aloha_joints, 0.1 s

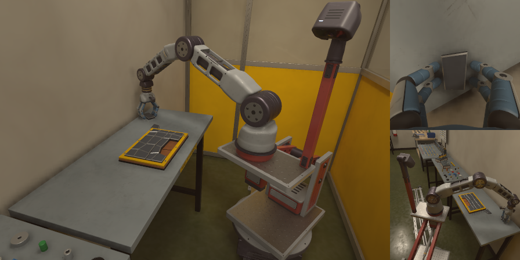R joints 81 58 65 0 57 -78, 411 -711 15, 0 -1 -100, 100 -6 0, 57, tips 18 -36 146, 18 37 146, -18 37 147, -18 -37 147. Torso joints 361. Base. Camera 1051 476 546, -59 -68 -43, -76 65 2
[1.414, 1.008, 1.130, -0.004, 0.998, -1.354, 0.45, 0.018, -0.036, 0.146, 0.018, 0.037, 0.146, -0.018, 0.037, 0.147, -0.018, -0.037, 0.147, 0.361, 0.000, 0.000, 0.000]

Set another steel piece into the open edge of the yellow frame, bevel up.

[1.413, 1.015, 1.127, -0.006, 0.999, -1.352, 0.37, 0.018, -0.029, 0.146, 0.018, 0.030, 0.146, -0.018, 0.030, 0.147, -0.018, -0.030, 0.147, 0.361, 0.000, 0.000, 0.000]
